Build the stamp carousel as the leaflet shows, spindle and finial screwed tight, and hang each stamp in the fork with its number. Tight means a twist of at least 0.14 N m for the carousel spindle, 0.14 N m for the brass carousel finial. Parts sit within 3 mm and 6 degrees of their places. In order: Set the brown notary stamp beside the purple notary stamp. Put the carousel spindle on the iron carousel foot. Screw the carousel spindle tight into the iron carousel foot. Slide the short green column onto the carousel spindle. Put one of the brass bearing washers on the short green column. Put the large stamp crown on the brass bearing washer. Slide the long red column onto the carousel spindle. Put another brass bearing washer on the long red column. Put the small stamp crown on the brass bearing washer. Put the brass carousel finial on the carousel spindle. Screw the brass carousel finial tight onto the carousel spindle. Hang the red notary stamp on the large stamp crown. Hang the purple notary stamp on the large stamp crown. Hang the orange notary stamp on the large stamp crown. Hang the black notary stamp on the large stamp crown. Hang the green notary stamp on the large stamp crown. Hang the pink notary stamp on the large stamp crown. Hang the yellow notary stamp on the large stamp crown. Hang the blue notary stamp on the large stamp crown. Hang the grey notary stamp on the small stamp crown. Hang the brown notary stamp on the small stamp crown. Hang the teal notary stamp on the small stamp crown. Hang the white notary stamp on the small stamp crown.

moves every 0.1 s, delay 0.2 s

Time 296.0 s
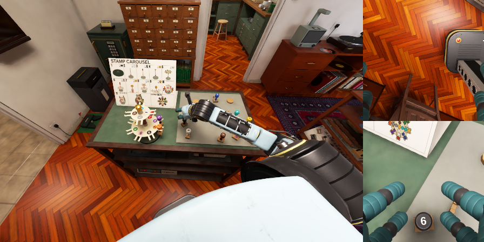C553 R508624363469571564590500544036t518473631i519526631m481526631r481474631e593598296 L377556238500600500590500544112t519566631i519434631m481434631r481566631e409514170 E474552

R500499499
hold
R500503499501501500500
R500510499501502500500
R500517499
R500522499
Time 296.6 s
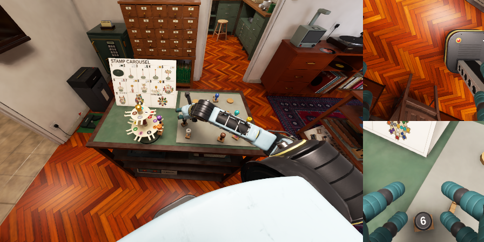C553 R508624363470571564590500543036t518473631i519526631m481526631r481474631e592599296 L377556238500600500590500544112t519566631i519434631m481434631r481566631e409514170 E474552

R500523499500501500500
R501519499
R501513499
R501507499
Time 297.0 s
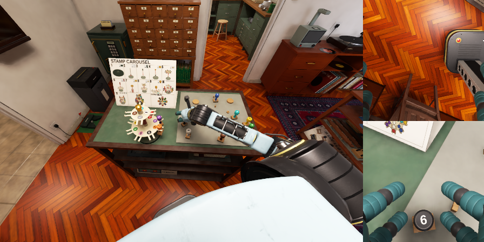C553 R507631363471571565591500541036t518473631i519526631m481526631r481474631e591601294 L377556238500600500590500544112t519566631i519434631m481434631r481566631e409514170 E474552

hold
hold
R501500499t500506500i500495500m500490500r500506500
hold
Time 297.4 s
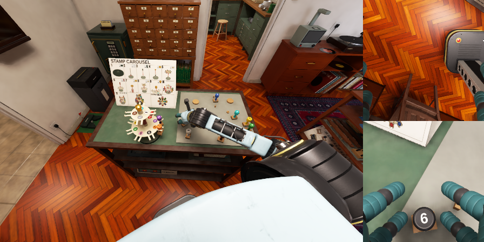C553 R507634363471571565591500541036t518473631i519526631m481526631r481474631e591602292 L377556238500600500590500544112t519566631i519434631m481434631r481566631e409514170 E474552

Rt500506500i500495500m500495500
Rt500506500i500495500m500495500r500506500
Ri500495500
Rt500502500i500499500m500499500r500502500
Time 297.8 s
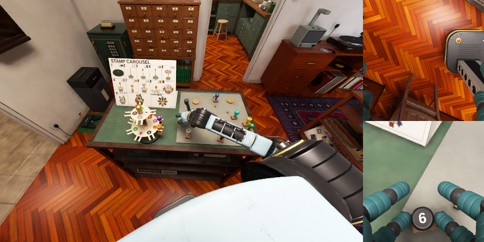C553 R507634363471571565591500541027t518479631i519522631m481519631r481479631e591602292 L377556238500600500590500544112t519566631i519434631m481434631r481566631e409514170 E474552

Rt500503499i500495499m500494498r500506498
Rt500501499i500498500m500497499r500504499
Rt500501500m500496500r500504499
Rr500505499
Rm500495499
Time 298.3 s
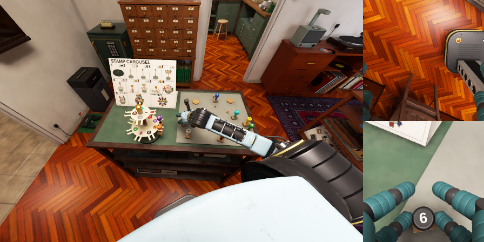C553 R507634363471571565591500541016t518484631i519516631m481519631r481481632e591602292 L377556238500600500590500544112t519566631i519434631m481434631r481566631e409514170 E474552

Rr500506499
Rm500494498
Rm500494498r500507498
R501498499m500493498
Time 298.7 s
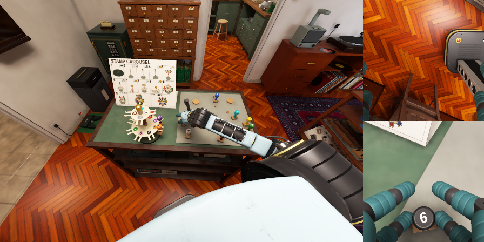C553 R507634363471571565591500541016t518484631i519516631m481519632r481481632e591602292 L377556238500600500590500544112t519566631i519434631m481434631r481566631e409514170 E474552

R501489499
R499480496m500492498r500508498e501496506
R488478481m500492497e494502504
R475483463500501500500m500491497r500509497e483512499
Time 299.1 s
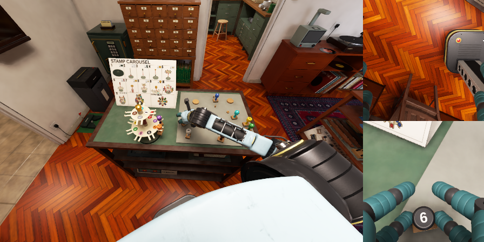C553 R508633363471571565591499541016t518484631i519516631m481519632r481481632e591602292 L377556238500600500590500544112t519566631i519434631m481434631r481566631e409514170 E474552

R462489447e470522493
R455491438500502501500m500491497r500510497e460527489
R451492435500502501500m500490497e452528487
R449492435e446526486
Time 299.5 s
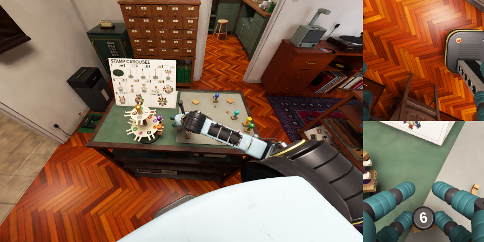C553 R499627350472570565592499540016t518484631i519516631m481518632r481482632e587605293 L377556238500600500590500544112t519566631i519434631m481434631r481566631e409514169 E474552

R449493436500502500500m500489496r500511496e442522485
R450493441e441517485
R456494461e449509490
R465495483m500488496r500512496e460503496
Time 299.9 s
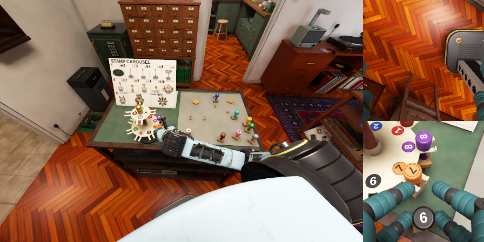C553 R481625329473570566593500538016t518484631i519516631m481518632r481482632e570614288 L377556238500600500590500544112t519566631i519434631m481434631r481566631e409514170 E474552

R479497497499500501500e477500500
R491499501r500513495
Rm500487495
hold
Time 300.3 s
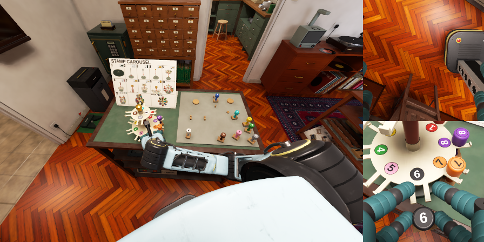C553 R470624322474570566593500537016t518484631i519516631m481518632r481482632e555616286 L377556238500600500590500544112t519566631i519434631m481434631r481566631e410514170 E474552

Rm500486495r500513495
Rr500514495
R500500502m500486495
R499501507501501500500
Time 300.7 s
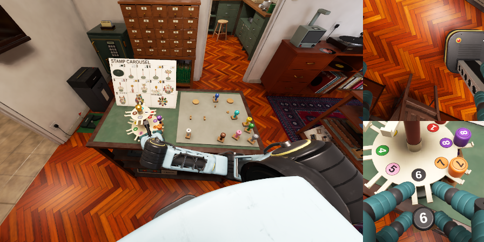C553 R470624322473571566593500537016t518484631i519516631m481518631r481482632e554616286 L377556238500600500590500544112t519566631i519434631m481434631r481566631e409514170 E474552

R497501511m500485495r500515494
R495500513
R494500513500501500500m500484494r500516494
R494499513
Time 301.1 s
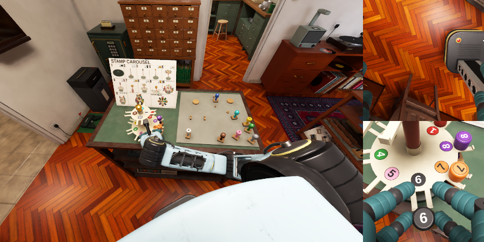C553 R469624325474570566593500536016t518484631i519516631m481518631r481482631e553616286 L377556238500600500590500544112t519566631i519434631m481434631r481566631e409514170 E474552

R494500513r500516494
R494499513500500500500m500483494
R495499511r500517494
Rm500483493
